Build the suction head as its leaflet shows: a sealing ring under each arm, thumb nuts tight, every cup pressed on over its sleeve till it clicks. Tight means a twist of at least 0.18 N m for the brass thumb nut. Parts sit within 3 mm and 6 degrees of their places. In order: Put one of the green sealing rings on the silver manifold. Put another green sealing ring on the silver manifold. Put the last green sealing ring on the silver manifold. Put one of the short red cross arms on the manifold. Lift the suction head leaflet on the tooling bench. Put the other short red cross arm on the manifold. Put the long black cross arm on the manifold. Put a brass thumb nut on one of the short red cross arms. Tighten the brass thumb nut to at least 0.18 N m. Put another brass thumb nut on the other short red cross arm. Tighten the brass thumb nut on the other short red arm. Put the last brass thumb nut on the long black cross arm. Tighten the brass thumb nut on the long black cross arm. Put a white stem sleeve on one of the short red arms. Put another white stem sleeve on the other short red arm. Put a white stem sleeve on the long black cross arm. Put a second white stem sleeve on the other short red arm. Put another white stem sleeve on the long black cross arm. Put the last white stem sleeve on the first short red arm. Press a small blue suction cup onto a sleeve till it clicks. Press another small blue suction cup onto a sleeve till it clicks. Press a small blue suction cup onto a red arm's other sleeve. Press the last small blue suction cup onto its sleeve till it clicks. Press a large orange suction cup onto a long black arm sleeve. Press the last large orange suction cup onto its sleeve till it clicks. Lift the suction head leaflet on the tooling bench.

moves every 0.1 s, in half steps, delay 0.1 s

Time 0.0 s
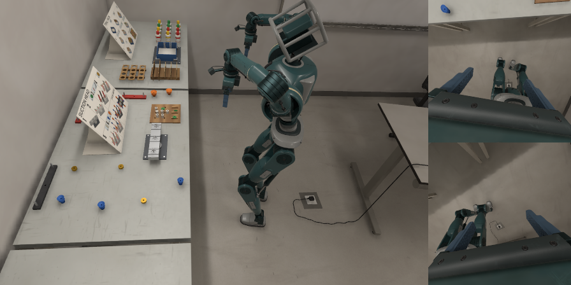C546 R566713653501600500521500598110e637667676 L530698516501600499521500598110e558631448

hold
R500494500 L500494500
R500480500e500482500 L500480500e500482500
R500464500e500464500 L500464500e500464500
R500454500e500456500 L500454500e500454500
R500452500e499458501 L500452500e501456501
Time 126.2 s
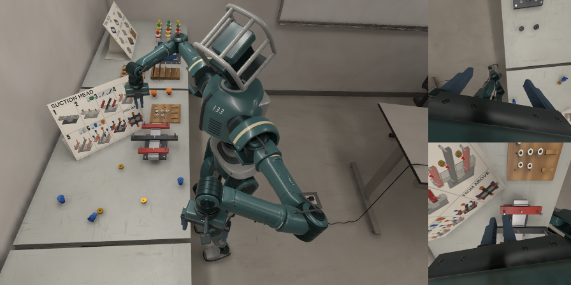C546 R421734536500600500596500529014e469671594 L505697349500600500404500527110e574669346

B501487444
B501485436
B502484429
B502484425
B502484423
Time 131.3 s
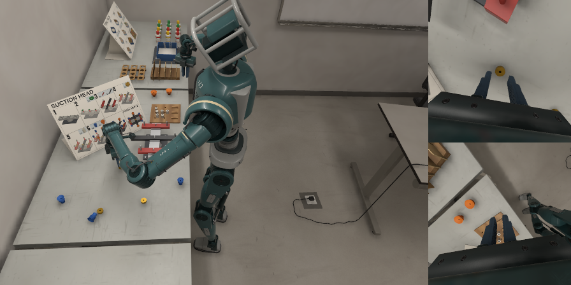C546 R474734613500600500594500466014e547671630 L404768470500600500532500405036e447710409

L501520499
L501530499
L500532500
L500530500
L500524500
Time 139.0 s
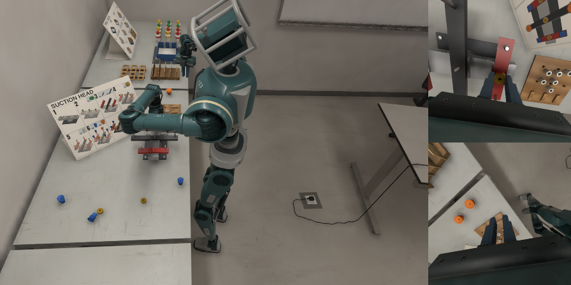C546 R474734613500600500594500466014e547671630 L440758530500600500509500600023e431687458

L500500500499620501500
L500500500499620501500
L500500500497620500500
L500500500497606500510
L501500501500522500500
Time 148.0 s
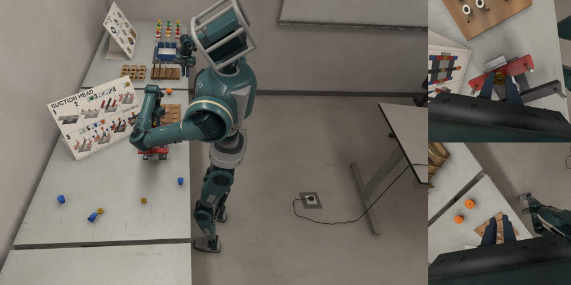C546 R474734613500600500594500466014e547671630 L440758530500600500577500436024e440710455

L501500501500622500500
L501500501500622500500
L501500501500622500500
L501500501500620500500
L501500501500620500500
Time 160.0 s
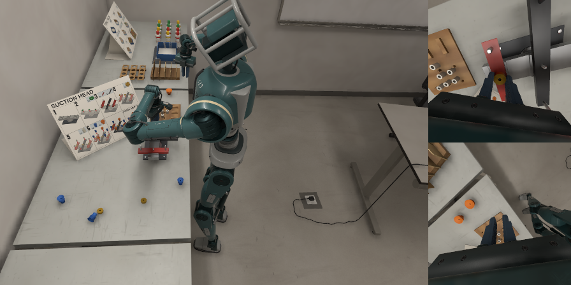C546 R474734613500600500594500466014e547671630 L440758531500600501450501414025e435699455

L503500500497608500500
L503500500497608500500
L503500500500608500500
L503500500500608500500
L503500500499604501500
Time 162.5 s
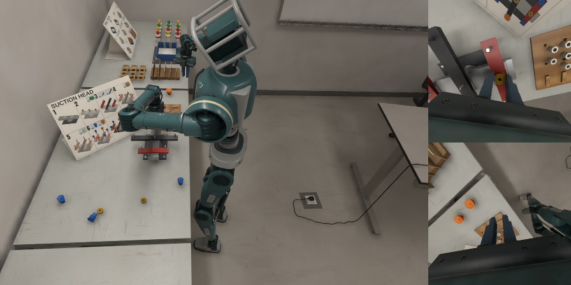C546 R474734613500600500594500466014e547671630 L440759530500600500544500590025e431685458

hold
L500500500500500500500
L500500500500508500500
L500500500500516500500
L500500500500516500500
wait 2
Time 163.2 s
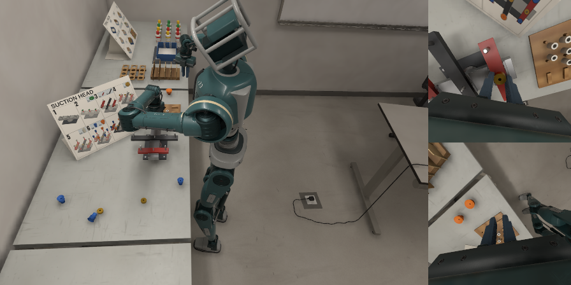C546 R474734613500600500594500466014e547671630 L440759530500600500550500587025e431685458

L500500500500502500510
hold
hold
hold
L500498500
L500490500
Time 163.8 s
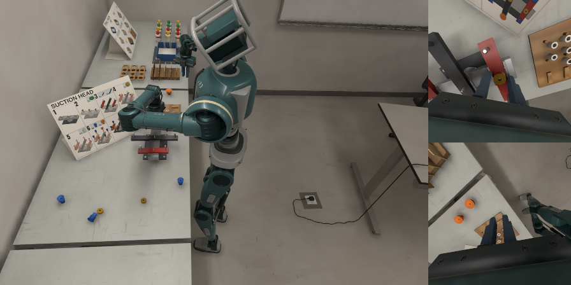C546 R474734613500600500594500466014e547671630 L440759530500600500551500586035e431685458

L499478499
L500462492500498500500
L501454479500494500500
L499462448500482500500
L499478419500470500500
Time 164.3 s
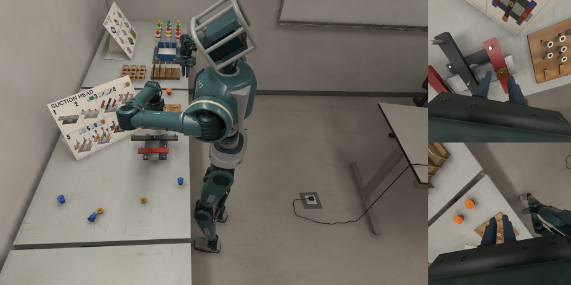C546 R474734613500600500594500466014e547671630 L440753529500600500550500587035e430680455

L499492402500450500500
L500502398500434500500
L500508401499428499500
L499508405499428499500
L499508408500428500500
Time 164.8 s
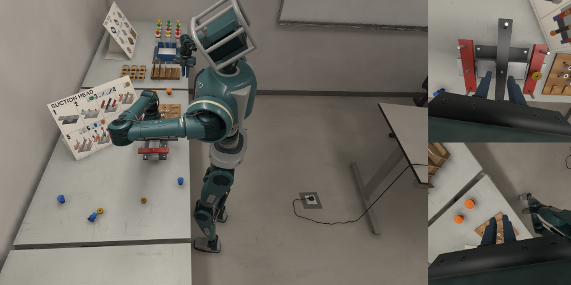C546 R474734613500600500594500466014e547671630 L440749504500600500503500600035e429679431

L499506408500426500500
L500506409500426500500
L500506409500428500500
L499508408499428499500
L499506408499428499500e554492415
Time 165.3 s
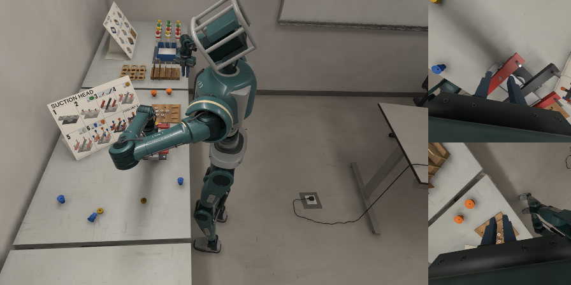C546 R474734613500600500594500466014e547671630 L440751482499600500445499583035e438680405

L499506408500428500500
L499506408500428500500
L502508408500428500500
L500508409500428500500
L499512408500428500500
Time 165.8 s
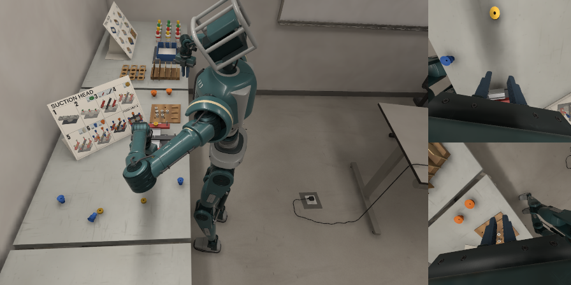C546 R474734613500600500594500466014e547671630 L440752454500600500403500524035e456678383

L499516408499428499500
L499526405499436499500
L500536407500446500500
L502544425499464501500
L502546451499480501500
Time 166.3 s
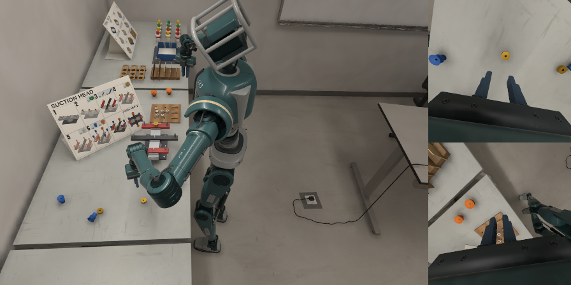C546 R474734613500600500594500466014e547671630 L440758430500600500407501463035e477675370

L499540476
L499528490
hold
hold
L500500503
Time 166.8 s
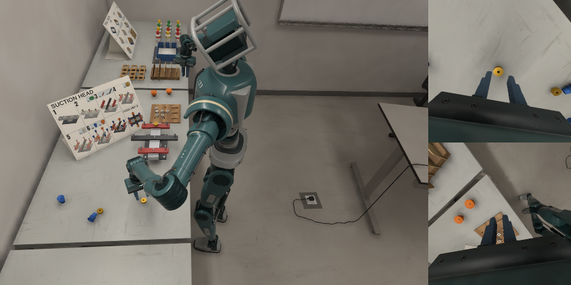C546 R474734613500600500594500466014e547671630 L440767423500600500411500455035e479676370

hold
L500502500
L500510500
L501522501
L501532504
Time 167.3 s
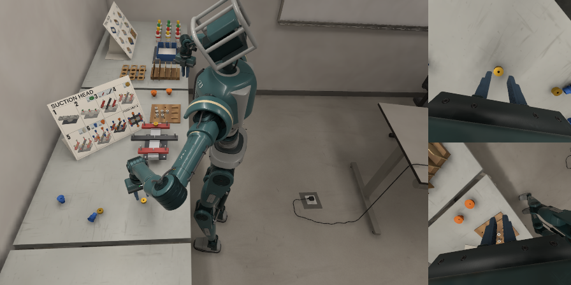C546 R474734613500600500594500466014e547671630 L440768423500600500411500455035e478676370

L501536504
L500532503
L500526500
L500516500
L500510500500500500479
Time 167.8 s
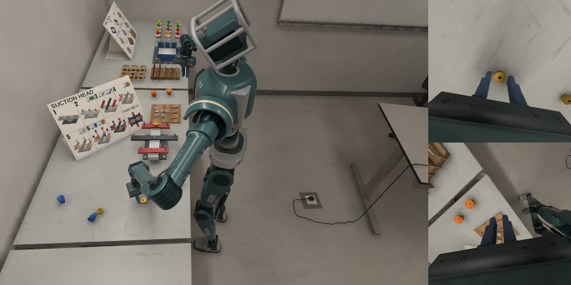C546 R474734613500600500594500466014e547671630 L440776424500600500411500455035e475679372

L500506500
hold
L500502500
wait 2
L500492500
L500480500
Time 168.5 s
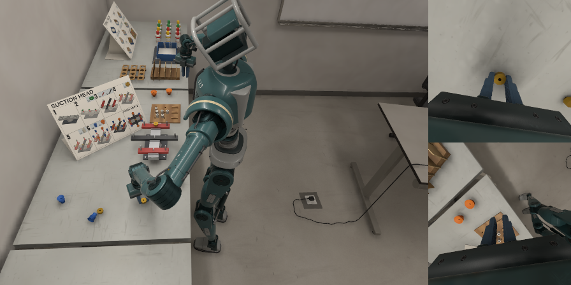C546 R474734613500600500594500466014e547671630 L440778424500600500411500455023e474680372

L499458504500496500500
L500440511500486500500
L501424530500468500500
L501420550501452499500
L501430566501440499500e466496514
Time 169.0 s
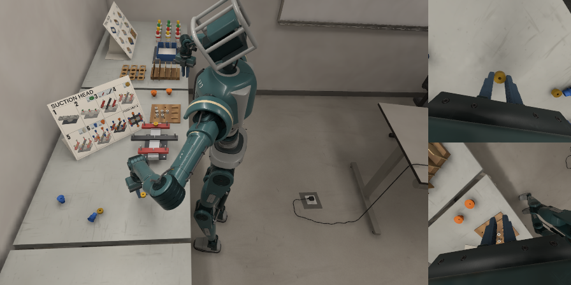C546 R474734613500600500594500466014e547671630 L440767425500600500414500448024e477677370

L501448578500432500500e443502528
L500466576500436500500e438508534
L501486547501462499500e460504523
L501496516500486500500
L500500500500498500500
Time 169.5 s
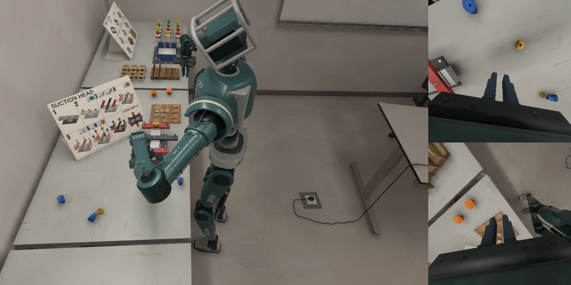C546 R474734613500600500594500466014e547671630 L440753444500600500454500411014e466677376

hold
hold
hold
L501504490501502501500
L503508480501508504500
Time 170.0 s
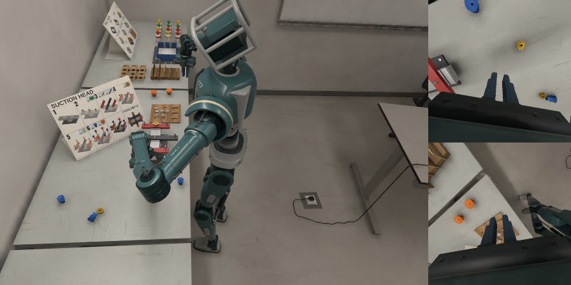C546 R474734613500600500594500466014e547671630 L440753444500600500455500411014e466677376

L503510472506518511500
L503514466511530517522
L502516462518542524500
L502514462524550527500
L504514465525552526500
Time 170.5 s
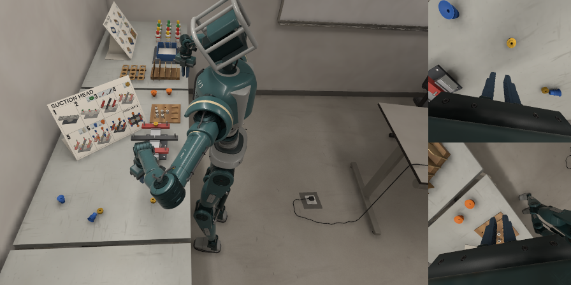C546 R474734613500600500594500466014e547671630 L441755437491599507441501420019e480675369

L507512467528550523500
L506510472527546518500
L506510475525542514500
L504508476524538513500
L506508475523536511500e523502497
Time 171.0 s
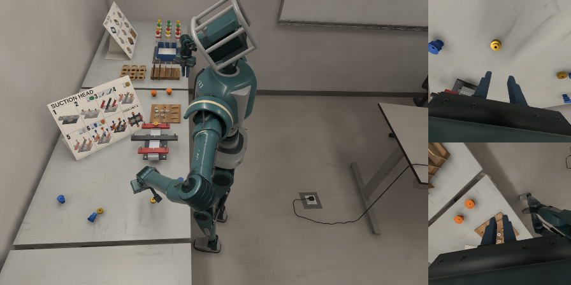C546 R474734613500600500594500466014e547671630 L442759428482590541410501456036e500668365

L509508477525538509500e514516497
L510506479527540507500e500520497
L510506476528542506500e483518503
L514508472533546501500
L516510468534548500500
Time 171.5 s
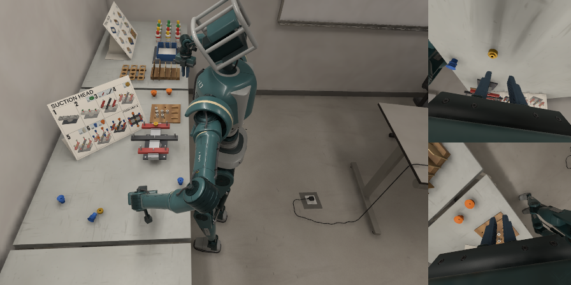C546 R474734613500600500594500466014e547671630 L445761421494576565401500490036e502671365

L513512465528540500500
L511516466521528499500
L509516475513516499500
L504514484
L501508493500502500500
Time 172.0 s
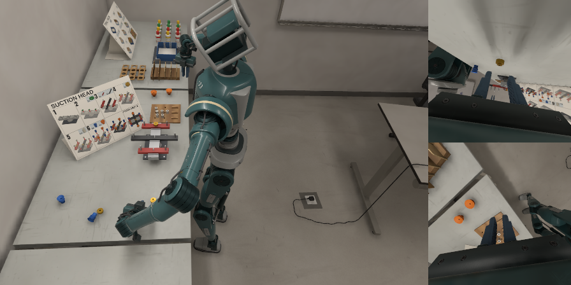C546 R474734613500600500594500466014e547671630 L448764413516559579402500519036e487675367

hold
hold
L501508513
L504516524
L507524535
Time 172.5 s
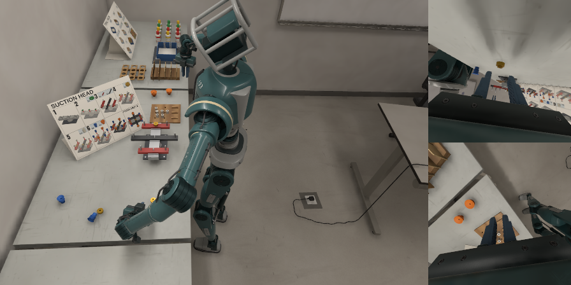C546 R474734613500600500594500466014e547671630 L448766412517559579402500521036e486675367

L506530542
L508530542
L508526537
L506522528
L503516523
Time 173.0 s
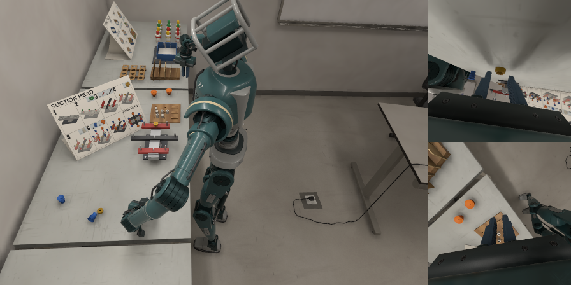C546 R474734613500600500594500466014e547671630 L450773423517559579402500521036e480678369

L504512516e500508503
L501506510500500500478
L501504504
hold
hold
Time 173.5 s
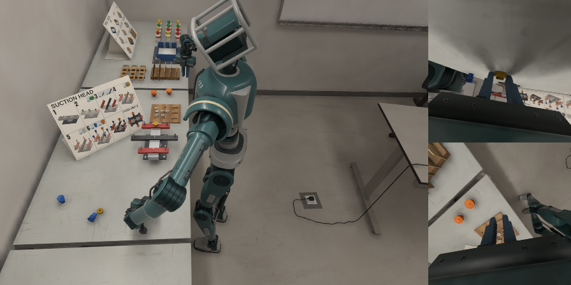C546 R474734613500600500594500466014e547671630 L451776426517559579402500521024e478680370

L500492500497500500500
L500484500494498500500
L497480497482494504500
L494484494469490506500
L490490493458486506500
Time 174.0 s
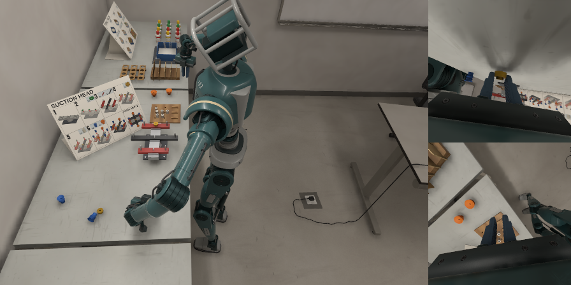C546 R474734613500600500594500466014e547671630 L451774426515564575402501519023e482677369

L487494493452484506500
L484496490452482506500
L483498489450482504500
L483500489449482503500
L480502489442482501500
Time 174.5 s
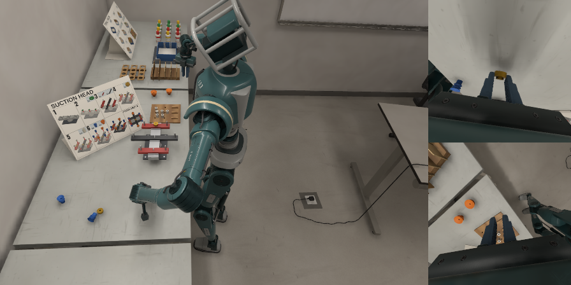C546 R474734613500600500594500466014e547671630 L447772424503590543400501505023e490673366

L477504486435478497500
L475504483431476496500
L476502484429476494500
L480500486432476491500
L483500486436478490500
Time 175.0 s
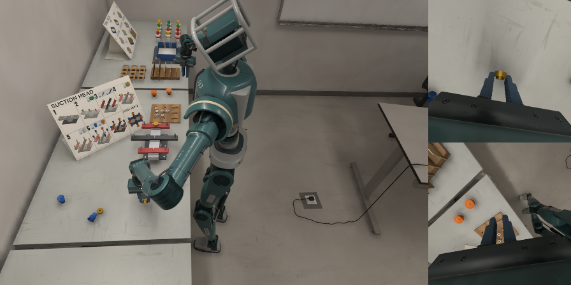C546 R474734613500600500594500466014e547671630 L442773421503599487401501486023e473679373

L487500490446482489500
L490502493458486489500
L492504494470490490500
L492508497483494494500
L494508500492498497500
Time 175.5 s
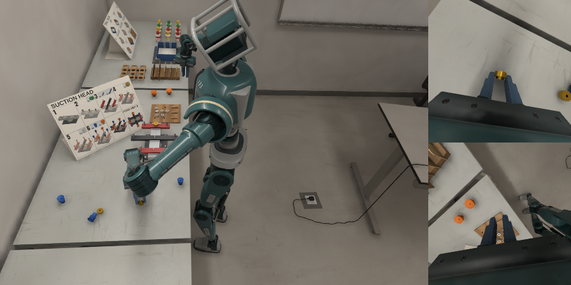C546 R474734613500600500594500466014e547671630 L438773418517583447404500470023e453688388

L500504500497500500500
hold
hold
hold
L500504500
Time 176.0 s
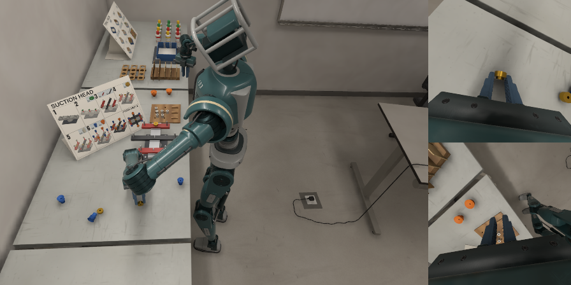C546 R474734613500600500594500466014e547671630 L438774418518581444405500470023e451689390

L499508499
L500510500
L499510501
L499510501
L500510500
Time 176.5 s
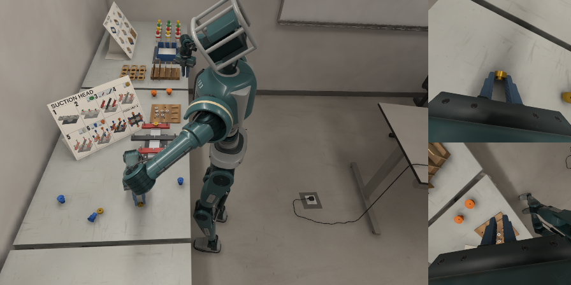C546 R474734613500600500594500466014e547671630 L437776418518581444405500470023e451690391

L501510499
L500510500
L500500500
hold
hold
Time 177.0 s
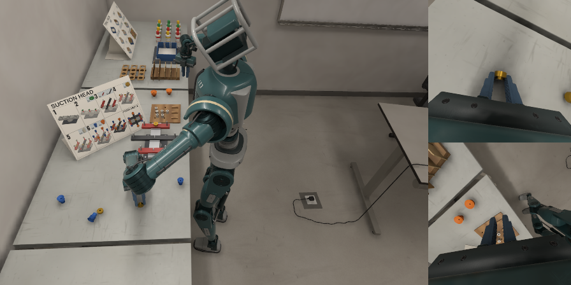C546 R474734613500600500594500466014e547671630 L438777418518581444405500470023e451691391

hold
hold
hold
L500500500500500500511
hold
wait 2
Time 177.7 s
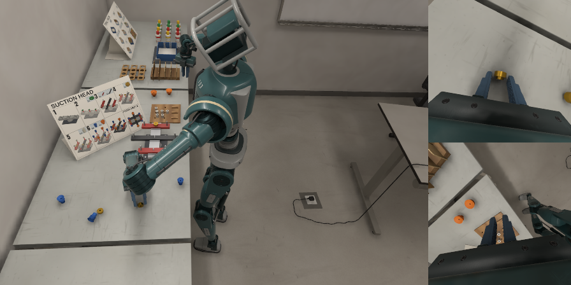C546 R474734613500600500594500466014e547671630 L437777418518581444405500470034e451691391

L501496499
L501486499
L500474500503500500500
L500460500508500503500
L500456494520500506503
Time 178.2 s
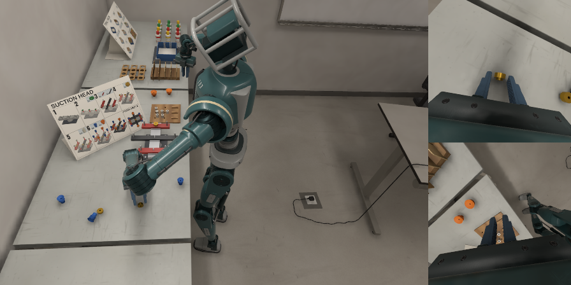C546 R474734613500600500594500466014e547671630 L438773418518582445405500470034e452689390

L503468489538500513500
L504482484555500519500
L507492482565500520500
L507496482571500520500
L507498482572500521500
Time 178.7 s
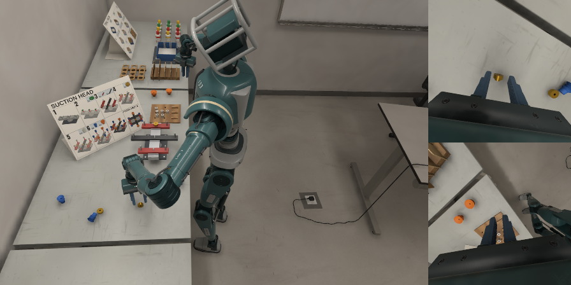C546 R474734613500600500594500466014e547671630 L439767415505599486405501470037e473678372

L506496483571500523500
L506496483562500520500
L503496483554500517500e562488492
L504498484549500516500e548504494
Re500498500 L504496484549500516500e537514497
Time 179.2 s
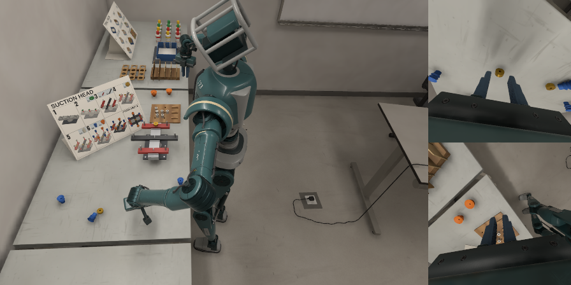C546 R474734613500600500594500466014e547671630 L440766411488590542405501470037e500669365

L504494484549500516500
L506494483547502516500
L507496482542502514500e490516501
L506500480531500511500e479508501
L503504480516500507500e475500500
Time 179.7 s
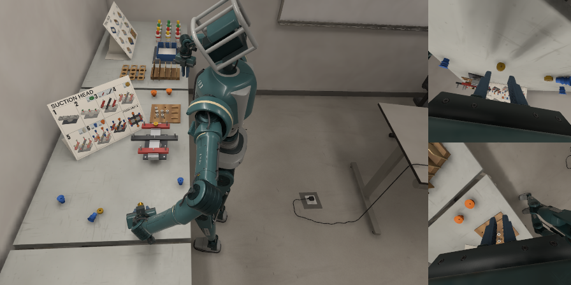C546 R474734613500600500594500466014e547671630 L442765405477563574405501470037e504674365

L503506489506500503500
hold
L500500500
hold
hold
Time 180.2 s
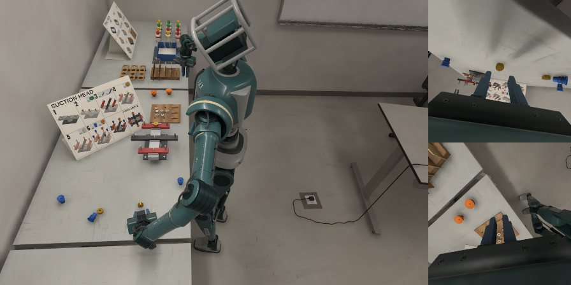C546 R474734613500600500594500466014e547671630 L442766403476559577405500470037e501674365

L497506508
L493512518
L487520532e462498501
L486528542499498501500e449502506
L486532545e448508507
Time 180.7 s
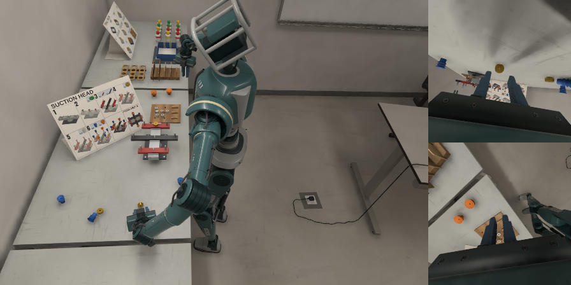C546 R474734613500600500594500466014e547671630 L441768407476559577405500470037e497674365

L487528538
L489524531
L491518525
L494514517
L499508510500500500477
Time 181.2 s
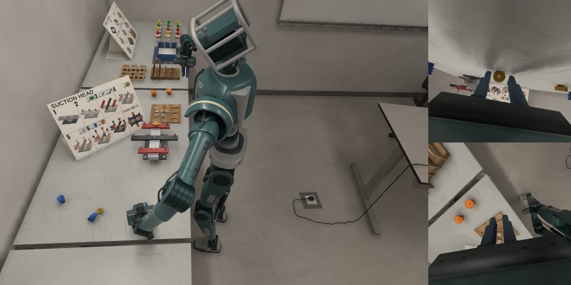C546 R474734613500600500594500466014e547671630 L438775417475559577405500469037e485676368

L500504506
L499502504
hold
hold
L500492500
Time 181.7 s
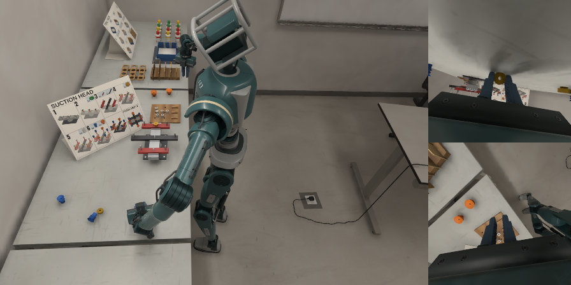C546 R474734613500600500594500466014e547671630 L437776418475559577405500469023e484676368

L500480503
L500466517496500499500
L503458531490500496500
L503464537483500494500
L503478537479500493500
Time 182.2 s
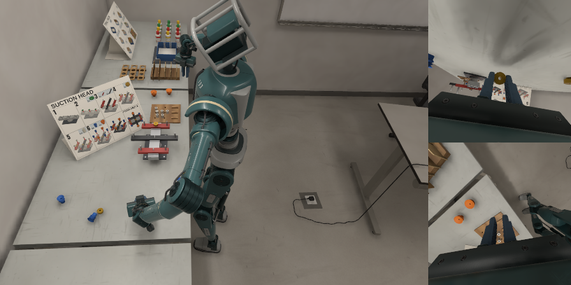C546 R474734613500600500594500466014e547671630 L438769423476564573405500469023e491674366

L503486537479500493500
L503486537479500493500
L504486535477500491500
L503488534477500491500
L503492534475500491500
